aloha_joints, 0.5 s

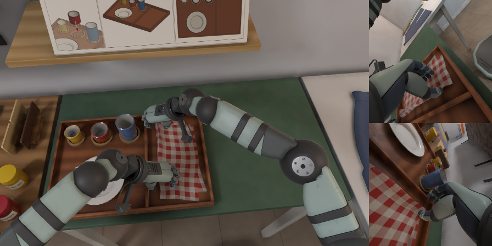R joints 117 -13 61 51 28 -33 -78, 576 181 62, 20 2 -98, 20 98 6, 36, tips 13 15 105, 18 64 106, 4 64 105, -10 64 102. L joints 143 63 57 125 49 -35 -93, 382 176 61, 1 0 -100, -18 98 0, 36, tips 13 -15 104, 18 -63 105, 3 -64 105, -10 -64 102. Torso joints 523. Base. Camera 140 137 755, 53 -5 -84, -9 -100 0
[2.493, 1.099, 0.999, 2.176, 0.847, -0.618, -1.618, 0.45, 0.013, -0.015, 0.104, 0.018, -0.063, 0.105, 0.003, -0.064, 0.105, -0.010, -0.064, 0.102, 2.048, -0.223, 1.063, 0.890, 0.491, -0.572, -1.363, 0.45, 0.013, 0.015, 0.105, 0.018, 0.064, 0.106, 0.004, 0.064, 0.105, -0.010, 0.064, 0.102, 0.523, 0.000, 0.000, 0.000]

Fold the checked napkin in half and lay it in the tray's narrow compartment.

[2.492, 1.099, 0.998, 2.181, 0.844, -0.614, -1.614, 0.45, 0.013, -0.015, 0.104, 0.018, -0.064, 0.105, 0.004, -0.064, 0.105, -0.011, -0.065, 0.103, 2.048, -0.222, 1.063, 0.891, 0.490, -0.571, -1.362, 0.45, 0.013, 0.015, 0.105, 0.018, 0.064, 0.106, 0.004, 0.064, 0.105, -0.011, 0.063, 0.102, 0.523, 0.000, 0.000, 0.000]
